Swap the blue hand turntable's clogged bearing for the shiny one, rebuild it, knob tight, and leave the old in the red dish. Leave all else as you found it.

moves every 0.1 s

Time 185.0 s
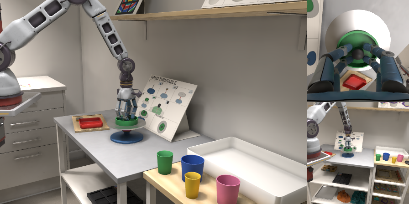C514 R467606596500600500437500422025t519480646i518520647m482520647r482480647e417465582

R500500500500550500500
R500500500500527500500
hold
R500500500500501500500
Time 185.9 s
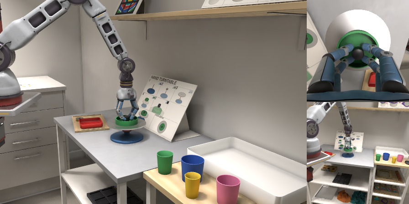C514 R467606596500600500409500458017t519484646i518516647m482516647r482483647e417465582

Rt500505500i500495500m500495500r500505500
Rt500501500i500498499m500497499r500501499
Rt500504499i500493498m500492497r500506498
Ri500493497
R500500500500498500500i500495498
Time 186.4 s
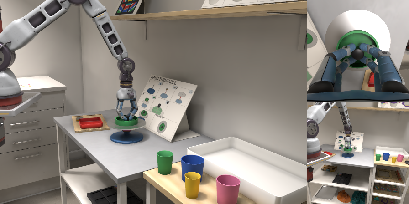C514 R467606596500600500409500458008t519488646i518511646m482511646r482488646e417465582

R500500500500487500500
R501500500500472500500t500502499m500495498
R501500500500455500500i500496499
R500500500500444500500
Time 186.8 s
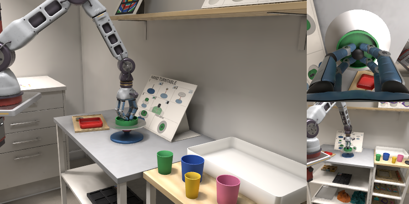C514 R467606596500600500429500429008t519488646i518512646m482511646r482488646e417465582

R500499500500438500500
R500500500500437500500i500494498m500495498r500505498
R500500500500437500500t500502499m500494498r500506498
R500500500500437500500
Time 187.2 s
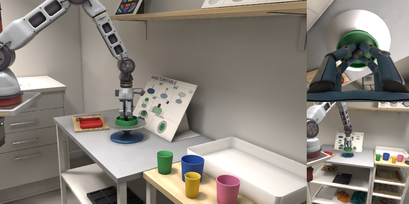C514 R467606596500600500507500400007t519488646i518511646m482510646r482488646e417465582

R500500501500436500500
R500500501500436501500
R500499500500436501500
R500500500500437500500
